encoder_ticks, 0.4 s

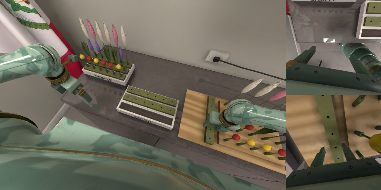R joints 80 52 -119 109 82 -65 87, 369 -266 51, 1 0 -100, -3 -100 0, 54. L joints -35 76 24 139 100 -101 59, 276 373 203, 6 -1 -100, -24 -97 0, 110. Torso joints 385. Base. Camera 114 21 640, 48 16 -86, 31 -95 0
2954,2636,699,3283,2977,1303,3039,54,1646,2914,2324,3628,3184,899,2721,110,385,0,0,2048

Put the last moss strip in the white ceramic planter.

2941,2630,699,3275,2961,1310,3041,64,1646,2914,2324,3629,3184,899,2722,110,385,0,0,2048
